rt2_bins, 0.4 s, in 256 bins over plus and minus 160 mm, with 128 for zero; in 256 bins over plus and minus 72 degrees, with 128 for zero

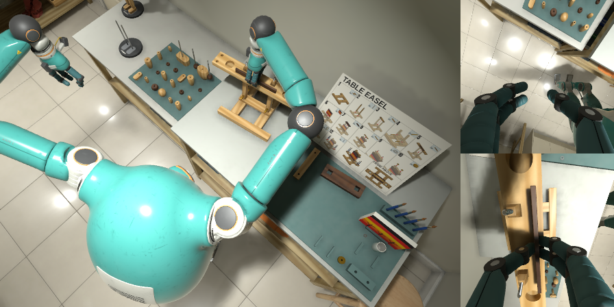R 580 -153 254, -1 1 -100, -96 26 1, 0, tips 0 -10 145, 12 8 146, -12 8 146. L 341 441 302, 0 0 -100, 0 -100 0, 30, tips 0 25 146, 12 -23 147, -12 -23 147. Base. Camera -25 -278 1102, 33 13 -93, 32 -95 -2

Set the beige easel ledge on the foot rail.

0 128 128 77 128 128 128 255 128 128 128 128 128 128 128 128 128 128 128 128 128 128 128 194 128 128 128 128 128 128 128 128 128 128 128 128
